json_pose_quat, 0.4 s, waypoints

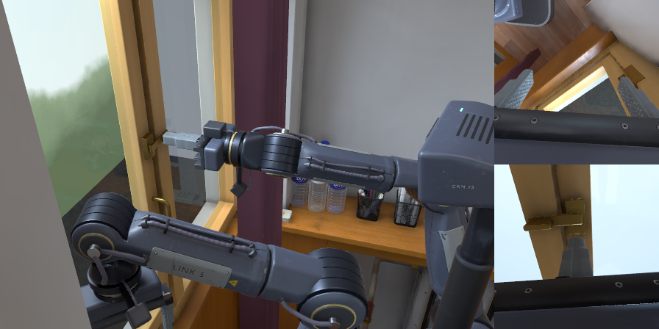R 466 277 1475, 71 71 0, -71 71 0, 0. L 173 462 1312, 0 0 -100, 0 100 0, 110. Camera -311 512 1904, 76 -39 -52, -46 -89 0
{"right": {"position": [0.466, 0.277, 1.475], "rotation": [0.653, -0.270, 0.654, 0.270], "gripper": 0.000}, "left": {"position": [0.173, 0.462, 1.312], "rotation": [0.001, 0.000, -1.000, 0.001], "gripper": 0.110}}

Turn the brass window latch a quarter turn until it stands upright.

{"right": {"position": [0.490, 0.301, 1.471], "rotation": [0.652, -0.273, 0.653, 0.273]}, "left": {"rotation": [0.000, 0.000, -1.000, 0.000]}}
